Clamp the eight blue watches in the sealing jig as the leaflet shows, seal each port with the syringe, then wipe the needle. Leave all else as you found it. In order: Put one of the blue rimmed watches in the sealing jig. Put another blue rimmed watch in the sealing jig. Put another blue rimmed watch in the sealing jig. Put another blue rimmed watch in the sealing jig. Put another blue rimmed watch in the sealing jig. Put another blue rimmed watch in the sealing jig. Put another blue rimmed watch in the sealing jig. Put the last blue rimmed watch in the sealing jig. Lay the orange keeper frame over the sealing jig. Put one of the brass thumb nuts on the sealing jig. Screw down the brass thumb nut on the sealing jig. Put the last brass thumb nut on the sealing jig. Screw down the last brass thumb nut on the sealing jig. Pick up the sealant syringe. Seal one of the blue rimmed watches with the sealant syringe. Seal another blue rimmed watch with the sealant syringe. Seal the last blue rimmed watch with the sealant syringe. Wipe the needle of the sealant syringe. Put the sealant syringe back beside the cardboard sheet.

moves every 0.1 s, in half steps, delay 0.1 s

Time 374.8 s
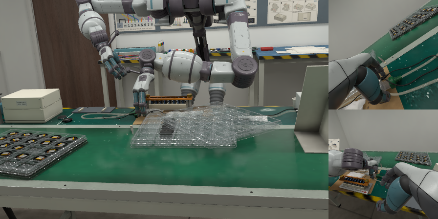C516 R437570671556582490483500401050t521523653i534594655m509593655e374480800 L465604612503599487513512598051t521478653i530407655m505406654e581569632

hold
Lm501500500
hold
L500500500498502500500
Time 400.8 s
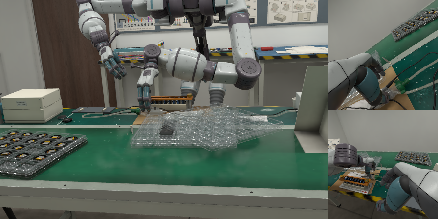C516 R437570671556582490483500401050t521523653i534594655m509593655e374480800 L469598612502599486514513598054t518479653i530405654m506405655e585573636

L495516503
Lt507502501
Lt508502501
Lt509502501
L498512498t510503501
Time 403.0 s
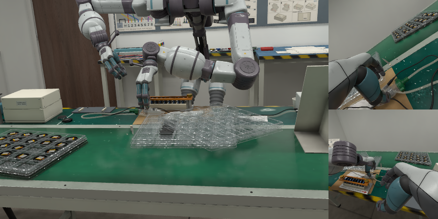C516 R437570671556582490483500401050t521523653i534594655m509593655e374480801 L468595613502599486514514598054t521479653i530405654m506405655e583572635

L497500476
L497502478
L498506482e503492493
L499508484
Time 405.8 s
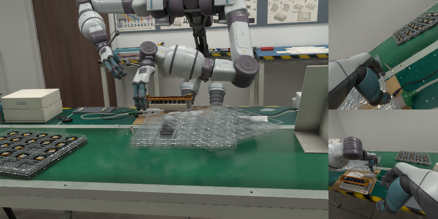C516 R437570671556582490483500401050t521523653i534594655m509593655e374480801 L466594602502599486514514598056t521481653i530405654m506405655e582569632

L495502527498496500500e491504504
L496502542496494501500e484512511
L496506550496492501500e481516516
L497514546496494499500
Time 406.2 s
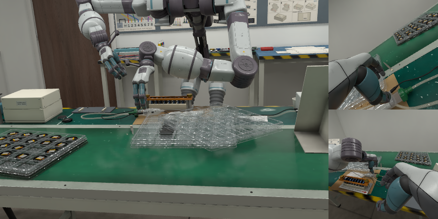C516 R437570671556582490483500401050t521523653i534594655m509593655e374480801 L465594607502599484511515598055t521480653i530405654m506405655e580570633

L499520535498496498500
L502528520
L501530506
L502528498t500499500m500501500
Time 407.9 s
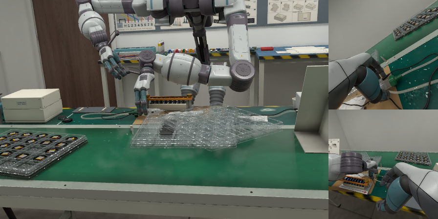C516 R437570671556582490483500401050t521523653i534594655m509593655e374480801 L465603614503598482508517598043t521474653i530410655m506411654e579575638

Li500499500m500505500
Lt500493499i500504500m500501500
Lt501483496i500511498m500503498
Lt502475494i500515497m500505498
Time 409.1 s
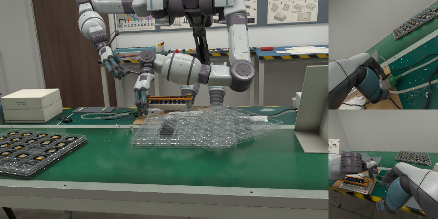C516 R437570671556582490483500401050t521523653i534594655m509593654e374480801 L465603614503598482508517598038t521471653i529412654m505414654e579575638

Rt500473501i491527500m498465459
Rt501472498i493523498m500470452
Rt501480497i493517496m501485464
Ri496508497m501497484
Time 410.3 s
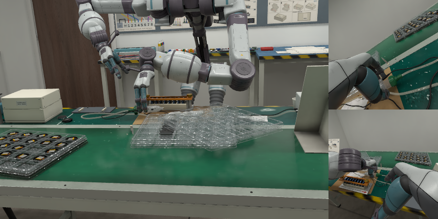C516 R437570671556582490483500401079t522489653i521622655m508554593e374480801 L465599614501598483508517598038t521471653i529412654m505414654e579574637

Rt500504501i500498500 L508424509507504531500e541502500
Rt500501500i500498500 L514422518509506543500e562512512
Rt500504501i500498501m500500498 L517422525511508551500e576518521
Rt500501500i500504499m500501500 L518424527511508555500e582522530
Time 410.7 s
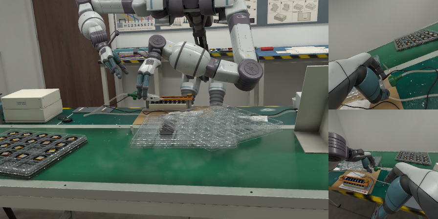C516 R437570671557582490483500401072t521493653i521617656m508554593e374480801 L466583617476596488507514599038t521471653i529412654m505414654e587575637

Rt500504500i500501499m500500501 L518426529512508557500e583524538
Rt500506500i500496499m500500501 L518430529512508557500e585524546
Rt500505499i500492499 L518440529514508558500e591524555
Rt500506499i500493499 L522458528514508558500e600526569
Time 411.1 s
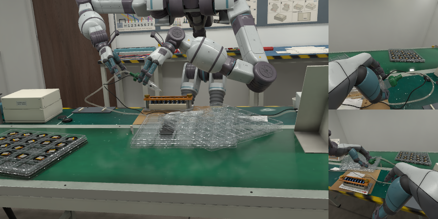C516 R437570671556582490483500401065t521499654i521616655m508554593e374480801 L468567623440580498508508599038t521471653i529412654m505414654e604579644

Ri500498500 L526476529512508559500e608528586
Rt500505500i500497500 L531490530513508561500e609528602
Rt500506500i500495500 L533498530513508561500e603528613
Rt500506500i500496500 L533502530513508561500e588528621
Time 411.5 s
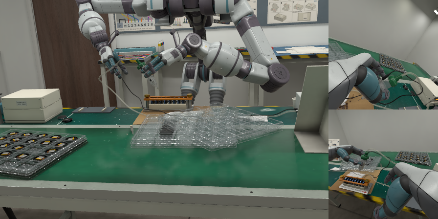C516 R437570671556582490483500401057t522505653i521610655m508554593e374480801 L472561630414549509512503599038t521471653i529412654m505414654e624584660

Rt500505500i500495500 L528506529513508561500e566528623
Rt500505500i500495500 L524510528511506555500e543528620
Rt500505500 L521514524510506547500e522528608
Rt500505500i500495500 L513520516507504531500e508522580
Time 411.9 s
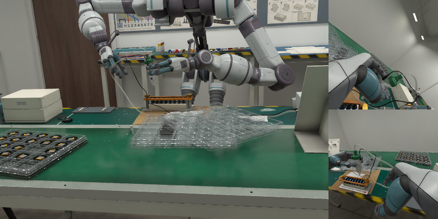C516 R437570671556582490483500401047t522511653i521604655m508554593e374480801 L478560636402512516517500599038t521471653i529412654m505414654e639589683

Rt500504500i500495500 L506524507504502518500e500516551
Rt500504500i500495500 L500516502502500508500e497508527
Rt500504500i500495500 L500512500
Rt500504500i500495500
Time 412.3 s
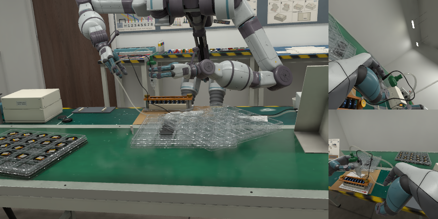C516 R437570671556582490483500401039t522517653i521598655m508554593e374480801 L479563637402500518518500598038t521471653i529412654m505414654e640592694

Rt500504500
Rt500504500
Rt500502500i500496500m500500499
Rt500499500i500499500m501500500
Rt500501500i500501500m500500501
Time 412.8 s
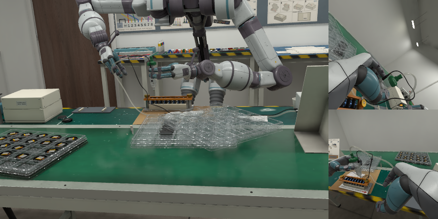C516 R437570671556582490483500401031t521521653i522593655m508554592e374480800 L479563637402500518518500598038t521471653i529412654m505414654e640592694

Ri500501500m500500501
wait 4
R502500500
R504500499500500498500
R505502497500498498500
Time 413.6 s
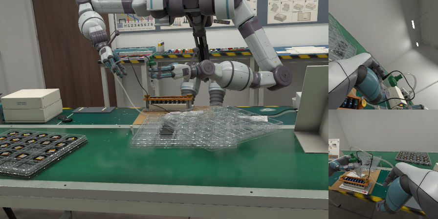C516 R437570671557582490483500401031t521522653i522594655m509554593e374480800 L479563637402500518518500598038t521471653i529412654m505414654e640592694

R507502496502498498500
R511502494502498498500
R515502493499496496500
R517504492499496496500e494506481
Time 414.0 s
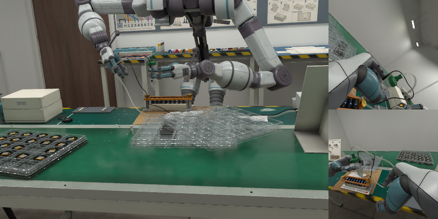C516 R439570670558581491484501401031t521522653i522594655m509554593e374482799 L479563637402500518518500598038t521471653i529412654m505414654e640592694

R517504492501496494500
R519506494501496494500
R521504492499496494500
R525504491499496494500
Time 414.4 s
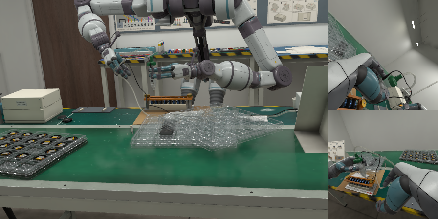C516 R443571668562578493487501401031t521522653i522594655m509554593e372484796 L479563637402500518518500598038t521471653i529412654m505414654e640592695

R524504489500496492500
R524504489500496492500
R527504490500496490500
R527504490498496490500
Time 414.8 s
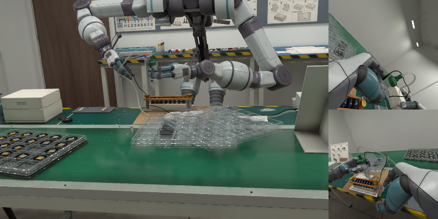C516 R448572666566575495490502400031t521522653i522594655m509554593e371489792 L479563637402500518518500598038t521471653i529412654m505414654e640592695

R527504490498498490500
R525504491500498488500
R523504491500498488500e499526486
R523504491498500488500e501536494 Le499504496
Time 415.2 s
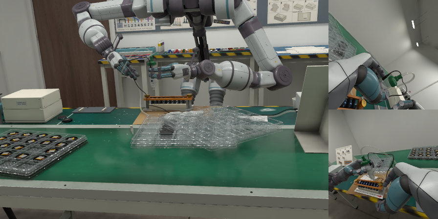C516 R454572664572569496493501400031t521522653i522594655m509554593e370493789 L479563637402500518518500598038t521471653i529412654m505414654e640592695

R521502492498500488500e502536500
R521502492497502486500e505542503
R523508491499502484500e506554507 L500502502
R521508492498504482500e508556511
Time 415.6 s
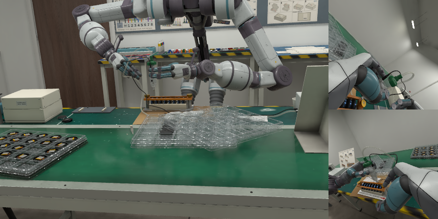C516 R457572663576565495493501400031t521522653i522594655m509554593e370498788 L479563637402500518518500598038t521471653i529412654m505414654e640592694

R515504493497504484500e510550510
R511504494497504486500e509542512
R507502494498504488500e508534511
R503500495498504490500e509528512 Lt504477495
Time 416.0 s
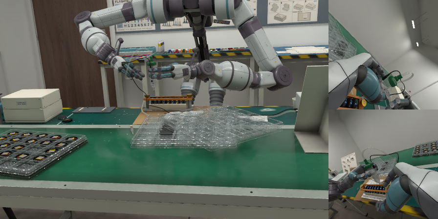C516 R460573661582557492490500400031t521522653i522594655m509554593e372507790 L479563637402500518518500598038t521471653i529412654m505414654e640592694

R502504498500506492500
R500502498498506492500e509520512
R498500498498504492500
R496502501499504494500
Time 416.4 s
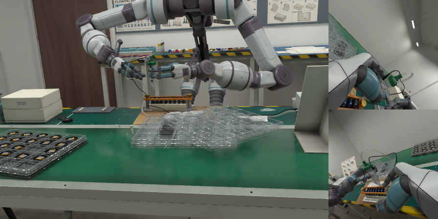C516 R461573661585552489487500401031t521522653i522593655m509554593e373512792 L479563637402500518518500598038t522472653i529412654m505414654e640592695

R496502501499504494500e507514513
R498502500499504494500e509520514
R496502501499504496500e509516512 L500500500
R496500501500502498500 Lt502476494m501507498
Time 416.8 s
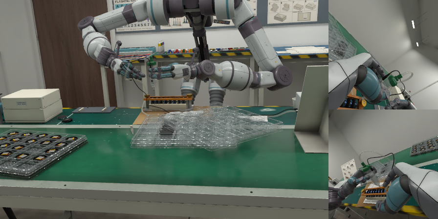C516 R460573661587548486484500401031t521522653i522593655m509554593e375516795 L479563637402500518518500598038t522472653i529412654m505414654e640592694

R496500501500502498500
hold
hold
hold
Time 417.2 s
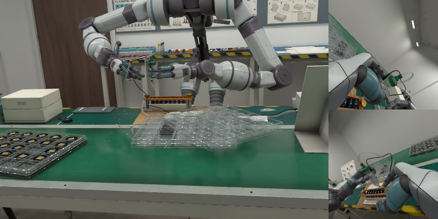C516 R459573661587547485483500401031t521522653i522593655m509554593e376517796 L479563637402500518518500598038t521471653i529412654m506414654e640592695

R500494498500500498500
R502488498499500496500i500501500
R502480498501500494500
R501476496501500494500
R501476496499500494500
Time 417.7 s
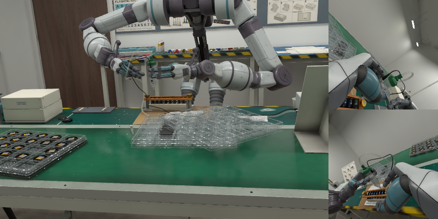C516 R459571660588545485483500402031t521522653i522594655m509554593e376517797 L479563637402500518518500598038t521471653i529412654m506414654e640592695

R502482498
R502490498
hold
hold
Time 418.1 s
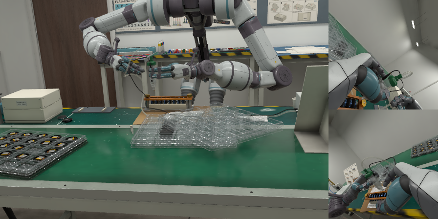C516 R460567660589543484483500402031t521522653i522594655m509554593e376517797 L479563637402500518518500598038t521471653i529412654m506414654e640592695

hold
R494500509
R486500519
R479502529
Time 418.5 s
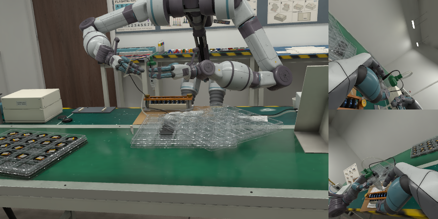C516 R458567661589543484482500402031t521522653i522594655m509554593e377517800 L479563637402500518518500598038t521471653i529412654m506414654e640592695

R478502531500498502500e524516548
R476502532e534532556
R469502539500500502500e547540568
R465502546501500504500e552536573
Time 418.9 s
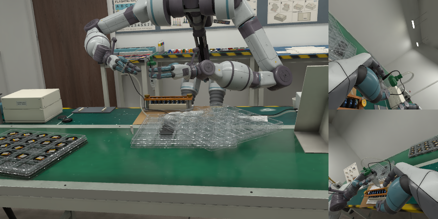C516 R454567667589544485483500401031t521522653i522594655m509554593e382520808 L479563637402500518518500598038t521471653i529412654m506414654e640592694

R468504543e542522557
R477502529e528512537
R486500513e514506518
Re506506507
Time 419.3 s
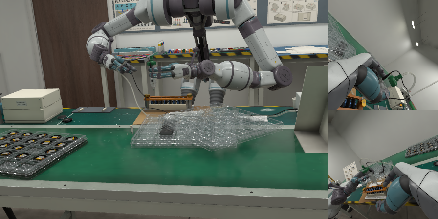C516 R448568675588545484483500402031t521522653i522594655m509554593e391525820 L479563637402500518518500598038t521471653i529412654m506414654e640592694

R500500500
Lt501477494i500515496
hold
hold
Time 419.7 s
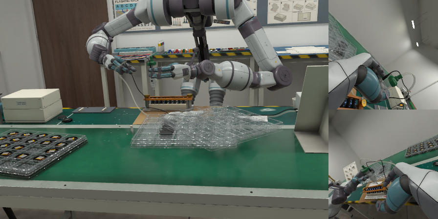C516 R448568675588545485483500401031t521522653i522594655m509554593e392526821 L479563637402500518518500598038t521472653i530413654m506414654e640592694

hold
hold
hold
hold
R500502508
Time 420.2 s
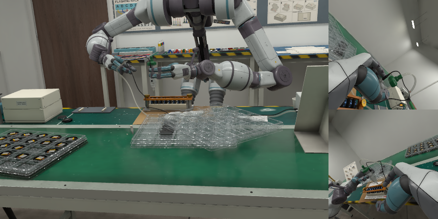C516 R448568675588545485483500401031t521522653i522594655m509554593e391526821 L479563637402500518518500598038t520472653i530413654m506414654e640592694

R504504518500500498500
R515508523499500496500
R529512521499500494500
R547518509
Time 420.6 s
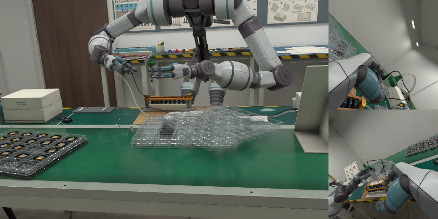C516 R450569679589543485483500401031t521522653i522594655m509554593e395528824 L479563637402500518518500598038t520472653i530413654m506414654e640592694

R560522496e483494479
R564522483
R558522476
R542518465e452486434 Lt503476495m500507498
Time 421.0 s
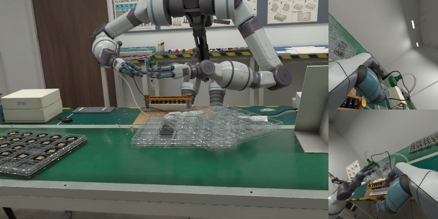C516 R462573677589542485483500401031t521522653i522594655m509554593e392528821 L479563637402500518518500598038t520472653i530413654m506414654e640592695

R525512454e462504434
R513508454e479520449
R507506464e493524465
R504504479e496514478
